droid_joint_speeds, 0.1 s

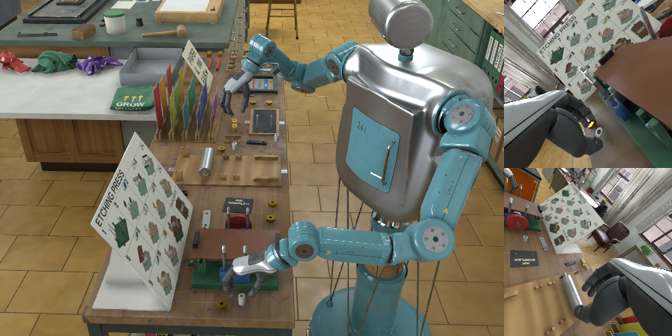R joints -11 54 44 136 65 -94 18, 344 -420 210, 0 0 -100, 100 0 0, 27, tips 14 26 124, 21 68 125, 4 68 125. L joints 48 27 -43 77 45 -49 -1, 620 158 37, 15 -8 -99, -85 50 -17, 30, tips 15 -25 125, 24 -69 125, 6 -70 126. Torso joints 351. Base. Camera 1021 957 949, -40 -75 -53, -88 47 0

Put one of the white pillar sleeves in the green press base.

[0.00, 0.00, 0.00, 0.00, 0.00, 0.00, 0.00, 0.71, 0.000, 0.000, 0.000, 0.000, 0.000, 0.000, 0.000, 0.000, 0.000, -0.08, -0.05, -0.02, -0.11, -0.03, 0.15, -0.05, 0.84, 0.000, -0.014, 0.000, 0.000, 0.047, 0.000, 0.000, 0.043, 0.000, 0.000, 0.000, 0.000, 0.00]
